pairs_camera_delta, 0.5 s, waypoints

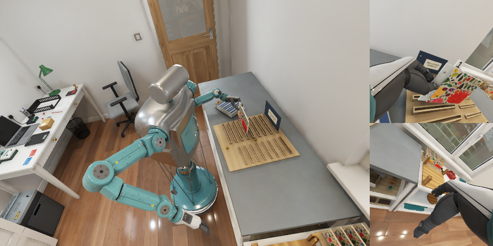R 50 480 831, 20 71 68, 91 13 -40, 96, tips 15 -12 123, 21 106 124, 4 106 125. L 410 -109 1352, 25 86 -44, -96 28 0, 0, tips 15 -41 124, 21 -52 126, 3 -52 125. Base. Camera 1076, -20 -71 -68

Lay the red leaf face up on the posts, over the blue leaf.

R: position x=+0 y=+0 z=+0 | L: position x=-25 y=-87 z=+22 rotation rx=-8.3 ry=-14.1 rz=+13.5 grip=+1 thumb thumb_x=+6 thumb_y=-38 thumb_z=-22 index index_x=-3 index_y=+28 index_z=-16 middle middle_x=+2 middle_y=+12 middle_z=-7 | base forward=+0 left=+0 turn_left=+0.0
